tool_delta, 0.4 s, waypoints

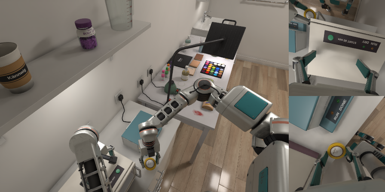R 17 876 359, 4 98 -17, 97 0 25, 71. L -204 726 266, 0 100 0, -49 0 -87, 144. Camera 946, -1 70 71, 100 2 0

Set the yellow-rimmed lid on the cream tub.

R578595457488500438496 L500500500
